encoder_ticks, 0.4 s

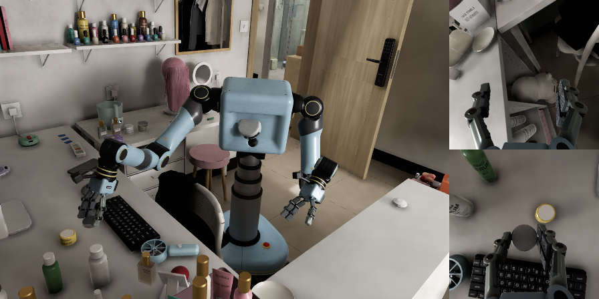R joints 60 26 71 8 -98 -159, 683 -509 85, 38 -26 -89, -57 -82 0, 47. L joints 22 6 124 33 -90 125, 549 154 44, 62 -47 -63, -78 -45 -43, 104. Torso joints 252. Camera 1517 -65 762, -90 -4 -43, -7 100 5
2736,2343,2859,2138,932,241,47,2300,2117,3458,2425,1021,3467,104,252

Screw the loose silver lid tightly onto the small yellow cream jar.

2732,2406,2827,2171,956,248,37,2300,2117,3458,2424,1021,3467,104,252
